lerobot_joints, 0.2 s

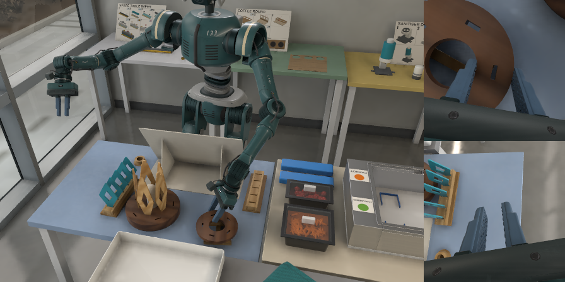R joints 46 50 -26 81 -109 73 -20, 611 -362 314, 55 32 -77, 50 -87 -1, 21. L joints 44 34 -48 48 -104 55 -51, 595 319 50, 31 -32 -89, -72 -69 0, 46. Torso joints 494. Base. Camera 1473 817 1055, -72 -41 -56, -48 88 -2
{"right_j1.pos": 46.4, "right_j2.pos": 49.7, "right_j3.pos": -25.5, "right_j4.pos": 80.9, "right_j5.pos": -109.1, "right_j6.pos": 73.3, "right_j7.pos": -19.9, "right_grip.pos": 19, "left_j1.pos": 44.1, "left_j2.pos": 34.4, "left_j3.pos": -47.7, "left_j4.pos": 48.0, "left_j5.pos": -103.8, "left_j6.pos": 55.4, "left_j7.pos": -50.9, "left_grip.pos": 42, "t1.pos": 493.8, "forward.pos": 0.0, "left.pos": 0.0, "turn_left.pos": 0.0}

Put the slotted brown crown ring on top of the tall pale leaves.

{"right_j1.pos": 46.3, "right_j2.pos": 49.7, "right_j3.pos": -25.5, "right_j4.pos": 80.9, "right_j5.pos": -109.1, "right_j6.pos": 73.3, "right_j7.pos": -19.9, "right_grip.pos": 19, "left_j1.pos": 44.5, "left_j2.pos": 38.3, "left_j3.pos": -49.1, "left_j4.pos": 60.2, "left_j5.pos": -106.8, "left_j6.pos": 58.5, "left_j7.pos": -39.6, "left_grip.pos": 33, "t1.pos": 493.8, "forward.pos": -0.1, "left.pos": 0.0, "turn_left.pos": 0.0}
